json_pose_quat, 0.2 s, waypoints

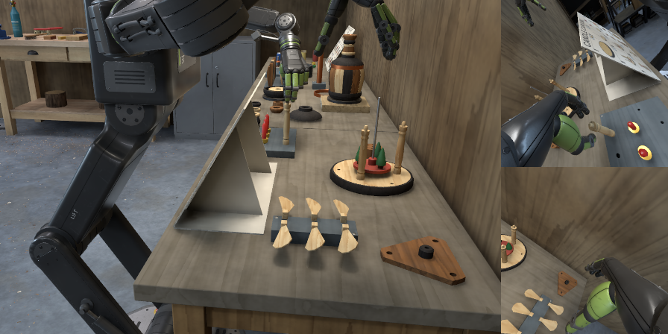R 448 -203 375, 0 0 -100, 100 0 0, 96, tips 15 -12 123, 21 106 124, 4 106 125, -13 107 122, -28 104 102. L 322 336 177, 1 0 -100, -26 97 0, 38, tips 15 -20 124, 23 -73 126, 6 -73 125, -10 -41 66, -21 -39 59. Base. Camera 362 -1007 464, -11 93 -36, 99 12 1
{"right": {"position": [0.448, -0.203, 0.375], "rotation": [0.001, -0.707, -0.707, 0.001], "gripper": 0.096, "thumb": [0.015, -0.012, 0.123], "index": [0.021, 0.106, 0.124], "middle": [0.004, 0.106, 0.125], "ring": [-0.013, 0.107, 0.122], "little": [-0.028, 0.104, 0.102]}, "left": {"position": [0.322, 0.336, 0.177], "rotation": [0.003, -0.130, 0.991, -0.001], "gripper": 0.038, "thumb": [0.015, -0.020, 0.124], "index": [0.023, -0.073, 0.126], "middle": [0.006, -0.073, 0.125], "ring": [-0.010, -0.041, 0.066], "little": [-0.021, -0.039, 0.059]}, "base": [0.000, 0.000, 0.000]}

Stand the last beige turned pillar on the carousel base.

{"left": {"position": [0.322, 0.337, 0.149], "rotation": [0.002, -0.130, 0.992, -0.001], "gripper": 0.039, "index": [0.023, -0.074, 0.125], "middle": [0.006, -0.074, 0.125], "little": [-0.022, -0.039, 0.059]}}
